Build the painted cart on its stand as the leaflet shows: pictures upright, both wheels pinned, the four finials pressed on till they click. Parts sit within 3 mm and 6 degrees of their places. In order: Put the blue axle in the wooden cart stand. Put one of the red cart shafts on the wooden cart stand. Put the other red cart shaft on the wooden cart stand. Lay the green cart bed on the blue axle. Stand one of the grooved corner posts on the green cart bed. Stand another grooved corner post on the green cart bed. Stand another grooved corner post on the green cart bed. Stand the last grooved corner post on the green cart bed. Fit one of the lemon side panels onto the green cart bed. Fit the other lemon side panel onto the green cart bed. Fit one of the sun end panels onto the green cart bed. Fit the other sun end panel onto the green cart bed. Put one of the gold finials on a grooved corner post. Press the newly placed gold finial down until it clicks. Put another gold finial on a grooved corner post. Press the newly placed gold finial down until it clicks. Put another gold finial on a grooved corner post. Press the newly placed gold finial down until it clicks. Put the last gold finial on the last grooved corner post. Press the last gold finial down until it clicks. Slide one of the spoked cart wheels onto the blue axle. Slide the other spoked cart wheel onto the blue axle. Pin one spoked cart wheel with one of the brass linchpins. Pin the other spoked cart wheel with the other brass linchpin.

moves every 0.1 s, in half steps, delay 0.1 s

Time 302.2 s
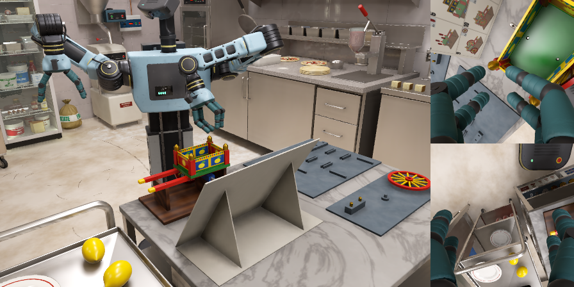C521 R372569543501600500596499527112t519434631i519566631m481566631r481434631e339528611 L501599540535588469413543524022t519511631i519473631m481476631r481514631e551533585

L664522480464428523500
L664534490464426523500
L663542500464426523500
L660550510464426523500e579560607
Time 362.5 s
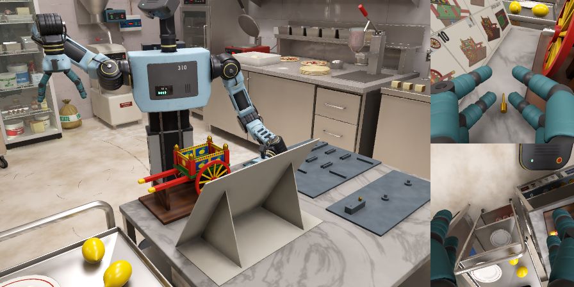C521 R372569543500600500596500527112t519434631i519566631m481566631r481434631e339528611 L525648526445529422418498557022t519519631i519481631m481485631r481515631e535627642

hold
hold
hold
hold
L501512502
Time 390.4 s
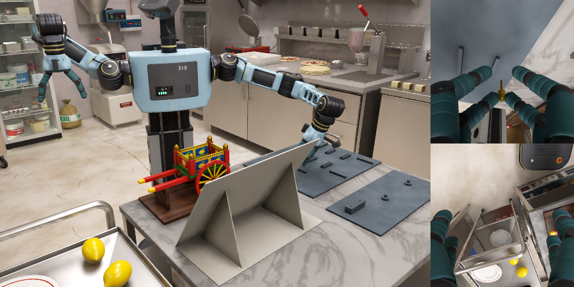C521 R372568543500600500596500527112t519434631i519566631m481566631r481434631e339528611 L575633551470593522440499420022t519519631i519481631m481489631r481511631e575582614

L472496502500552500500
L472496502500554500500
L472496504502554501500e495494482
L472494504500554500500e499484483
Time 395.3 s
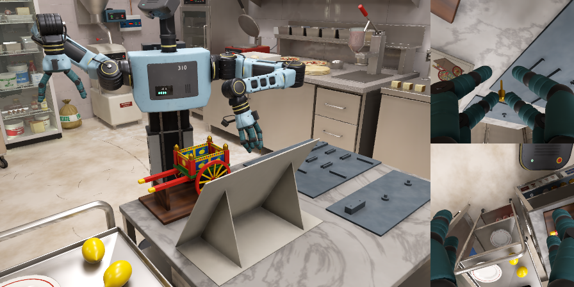C521 R372569543500600500596500527112t519434631i519566631m481566631r481434631e339528611 L531620552533593487536500593022t519519631i519481631m481489631r481511631e574567605

L436440498501516511500
L430438504501518511500e482472461
L426438509501520511500e481456465
L425440515499520510500e477452464
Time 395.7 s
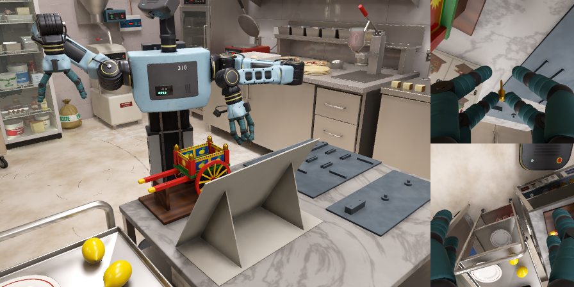C521 R372568543500600500596500527112t519434631i519566631m481566631r481434631e339528611 L521611551527595485544502590022t519519631i519481631m481489631r481511631e571563599

L423446521499520510500e479458467
L420450524499520510500e472462462
L417458527500520508500e466458459
L414464529498522506500e461452457
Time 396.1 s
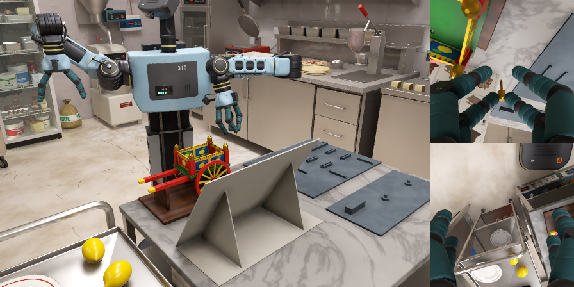C521 R372569543500600500596500527112t519434631i519566631m481566631r481434631e339528611 L509602554520596481553505585022t519519631i519481631m481489631r481511631e567556593

L412472530497522503500
L409480532498522501500
L407488531498522499500
L408496529499522498500
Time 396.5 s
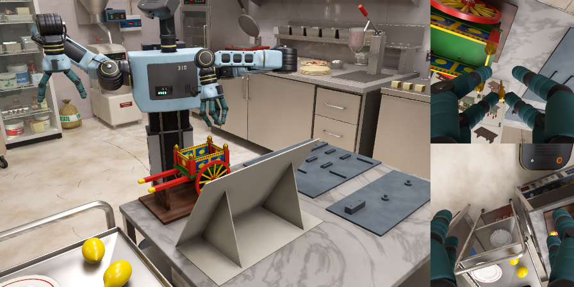C521 R372569543500600500596500527112t519434631i519566631m481566631r481434631e339528611 L495598558517596478562507578022t519519631i519481631m481489631r481511631e559550585

L408510523497520497500
L410522515497520495500
L415538506495520494500
L425552499496520493500
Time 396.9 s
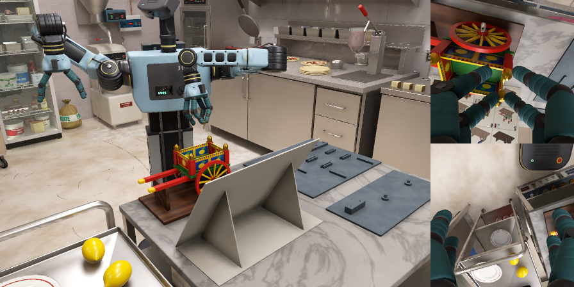C521 R372569543500600500596500527112t519434631i519566631m481566631r481434631e339528611 L480600561517595475571506571022t519519631i519481631m481489631r481511631e546549575

L439568494497518491500
L455580491497518491500
L469588491497516491500
L482592490497516491500
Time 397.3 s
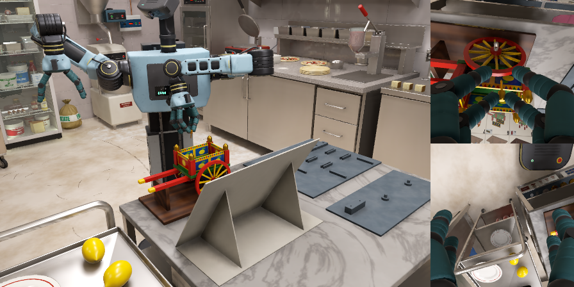C521 R372569543500600500596500527112t519434631i519566631m481566631r481434631e339528611 L471610560520594472577503563022t519519631i519481631m481489631r481511631e535552569

L492584493497512491500
L499574496498508493500
L503558497499506496500
L502544499499504498500
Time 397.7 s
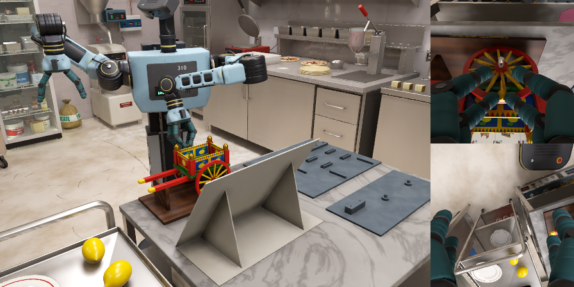C521 R372569543500600500596500527112t519434631i519566631m481566631r481434631e339528611 L469623558523593469581500559022t519519631i519481631m481489631r481511631e531557567

L502528499
hold
hold
hold
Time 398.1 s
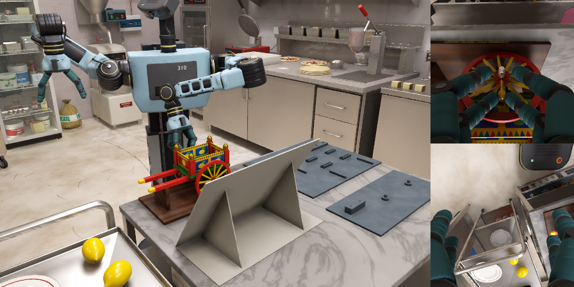C521 R372569543500600500596500527112t519434631i519566631m481566631r481434631e339528611 L469627558523592469582499557022t519519631i519481631m481489631r481511631e530558567

hold
hold
hold
L503500503
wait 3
L501502502
L501504502
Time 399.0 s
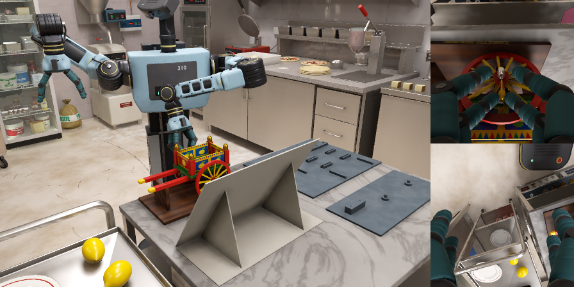C521 R372569543500600500596500527112t519434631i519566631m481566631r481434631e339528611 L469628558523592469582499557022t519519631i519481631m481489631r481511631e531558567

L501506504
L501506504
L501506502
L501506502
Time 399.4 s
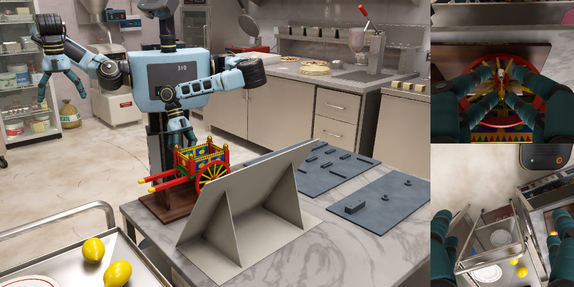C521 R372569543500600500596500527112t519434631i519566631m481566631r481434631e339528611 L469629558523592469582499557022t519519631i519481631m481489631r481511631e530559567

hold
L501504502
L501504502
L501506502
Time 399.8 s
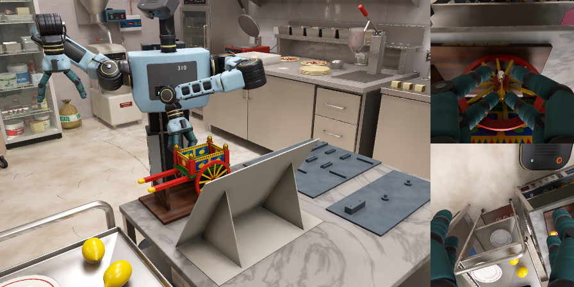C521 R372569543500600500596500527112t519434631i519566631m481566631r481434631e339528611 L469630558523592469582499557022t519519631i519481631m481489631r481511631e530559567

hold
L501504502
hold
hold
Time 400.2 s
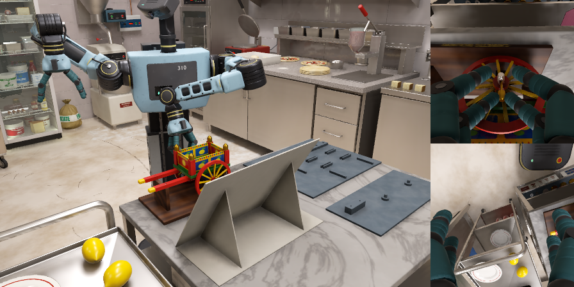C521 R372569543500600500596500527112t519434631i519566631m481566631r481434631e339528611 L469630558523592469582499557022t519519631i519481631m481489631r481511631e530560567

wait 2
L499504502
L499508502
L499512502499500502500
L501512502497500503500
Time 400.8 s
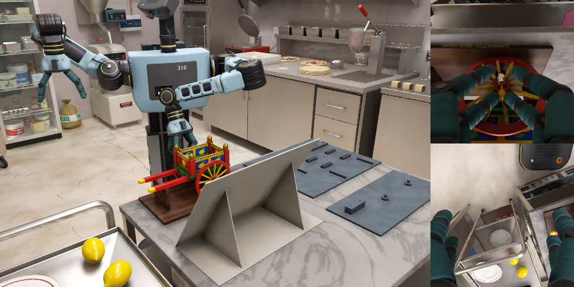C521 R372569543500600500596500527112t519434631i519566631m481566631r481434631e339528611 L469631558523592469582499557022t519519631i519481631m481489631r481511631e530560566

L501514502496500507500
L503514503496500507500
L503514503496500507500
L501510502496500505500
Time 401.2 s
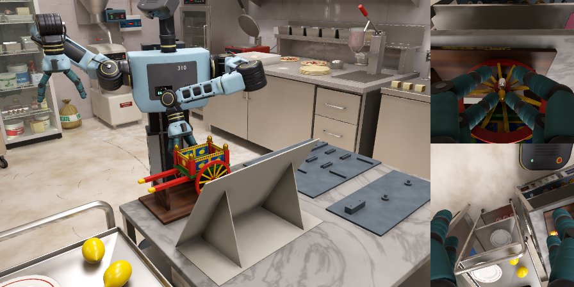C521 R372569543500600500596500527112t519434631i519566631m481566631r481434631e339528611 L469634558520592467582503557022t519519631i519481631m481489631r481511631e531561567

L501506502
hold
hold
hold
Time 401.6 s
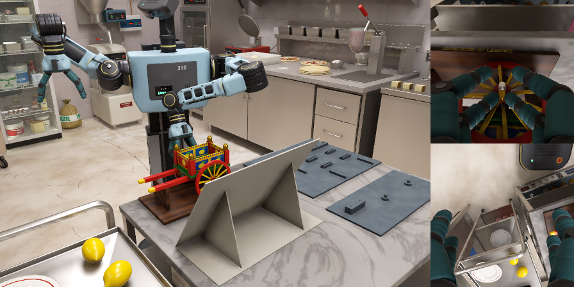C521 R372569543500600500596500527112t519434631i519566631m481566631r481434631e339528611 L469635558519592466582505557022t519519631i519481631m481489631r481510631e531562567

L501500502m500493499r500507499
Lm500494499r500506499
Lr500506499
Lm500492500r500508500
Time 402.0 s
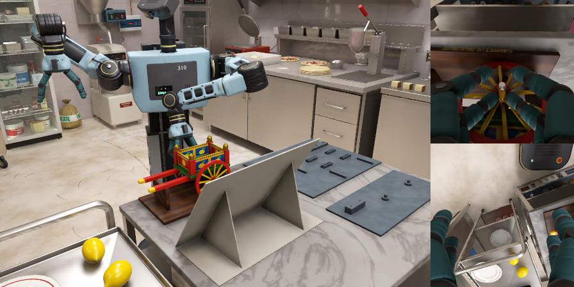C521 R372569543500600500596500527112t519434631i519566631m481566631r481434631e339528611 L469635558519592466582505557022t519519631i519481631m481485630r481515630e531562567

Lm500495501r500505501
Lm500497501r500503501
Lm500500501
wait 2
L497470510501500502500
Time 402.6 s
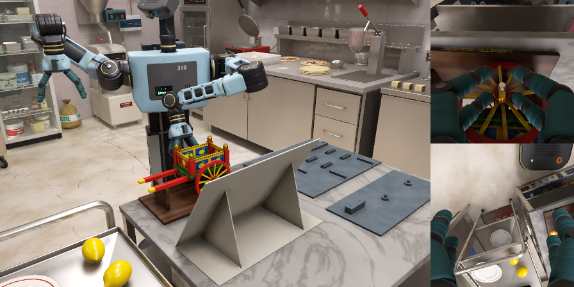C521 R372569543500600500596500527112t519434631i519566631m481566631r481434631e339528611 L469635558519592466582505557022t519519631i519481631m481480631r481520631e531562567

L493438517505500504500
L486400527510500507500
L482376534516500509500
L472360544520500510500
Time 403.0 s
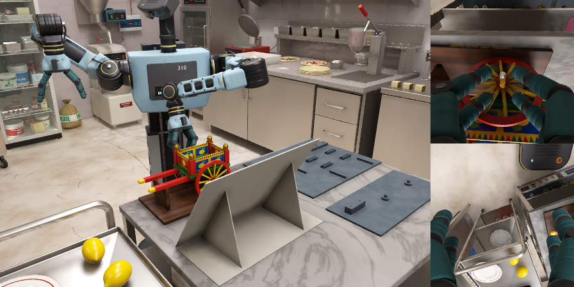C521 R372569543500600500596500527112t519434631i519566631m481566631r481434631e339528611 L467623561516594470582505558022t519519631i519481631m481480631r481520631e533557568

L466358550522500511500
L466368550520500510500
L470386543517502507500e485440508
L480422532e489444509
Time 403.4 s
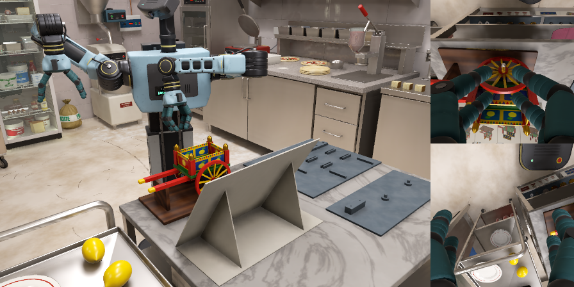C521 R372569543500600500596500527112t519434631i519566631m481566631r481434631e339528611 L462602568510597480581503558022t519519631i519481631m481480631r481520631e532549569

L490456520
hold
L501492504
hold
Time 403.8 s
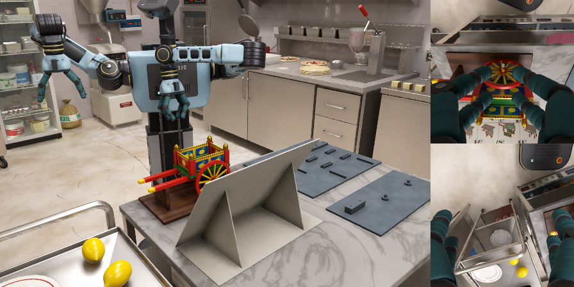C521 R372569543500600500596500527112t519434631i519566631m481566631r481434631e339528611 L461597570510598482582502557022t519519631i519481631m481480631r481520631e531544570

hold
hold
hold
hold
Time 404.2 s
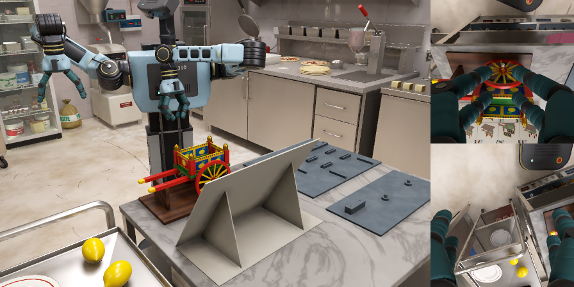C521 R372569543500600500596500527112t519434631i519566631m481566631r481434631e339528611 L461596570510598482582502557022t519519631i519481631m481480631r481520631e531544570

hold
hold
hold
hold
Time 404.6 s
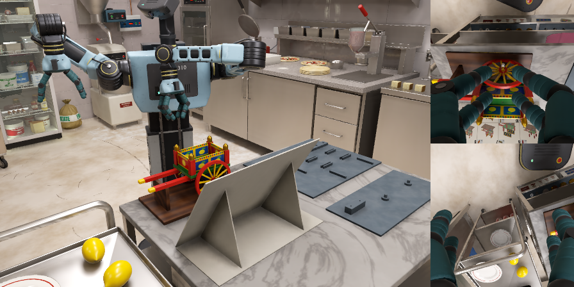C521 R372569543500600500596500527112t519434631i519566631m481566631r481434631e339528611 L461596570510598482582502557022t519519631i519481631m481480631r481520631e531544570

done
